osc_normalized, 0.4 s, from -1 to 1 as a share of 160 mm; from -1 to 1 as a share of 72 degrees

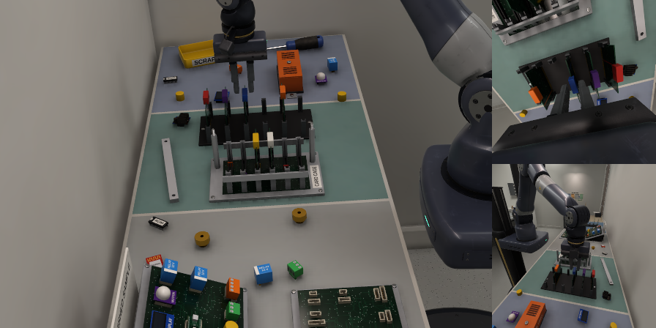R 527 -280 112, 0 0 -100, 100 8 0, 21. Base. Camera 379 1044 865, 10 -80 -59, -100 -7 -7

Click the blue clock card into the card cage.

[0.000, -0.001, -0.104, 0.000, 0.000, 0.000, 1.00, 0.000, 0.000, 0.000]
